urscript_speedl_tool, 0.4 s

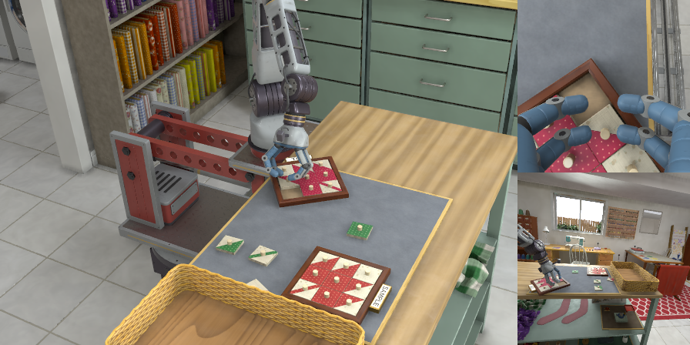R 7 1106 1591, -20 88 -42, -90 0 43, 28, tips 18 -23 131, 18 22 131, -18 21 131, -18 -21 131. Base. Camera 1154, -3 56 83, 100 6 0

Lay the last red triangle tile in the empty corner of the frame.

speedl(in_tool([0.174, -0.039, 0.065, -0.01, 0.03, 0.05]), a=5)
rq_move(200)
set_thumb([0.000, 0.004, 0.000])
set_index([0.000, 0.000, 0.000])
set_middle([0.000, 0.000, 0.000])
set_ring([0.000, 0.000, 0.000])
set_base([0.000, 0.000, 0.000])
